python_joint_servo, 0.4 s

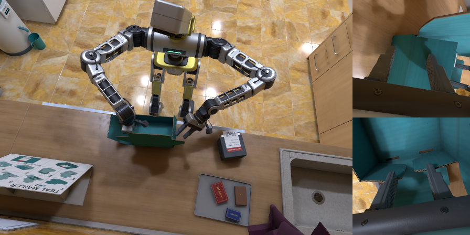R joints 110 30 -108 81 -72 85 -48, 513 -156 81, 1 0 -100, 100 9 1, 46. L joints 111 52 -114 115 -104 30 92, 512 99 100, 55 -55 -62, 7 -72 69, 50. Torso joints 371. Base. Camera 836 63 1120, -37 0 -93, -14 99 5
right.servo_j([1.916, 0.526, -1.892, 1.414, -1.258, 1.477, -0.833])
right.gripper.move(0.046)
left.servo_j([1.934, 0.913, -1.990, 2.008, -1.819, 0.518, 1.599])
left.gripper.move(0.050)
torso.move(0.371)
base.move(0.000, 0.000, 0.000)

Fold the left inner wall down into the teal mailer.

right.servo_j([1.900, 0.517, -1.896, 1.418, -1.262, 1.462, -0.824])
right.gripper.move(0.047)
left.servo_j([1.906, 0.859, -1.970, 1.993, -1.884, 0.527, 1.681])
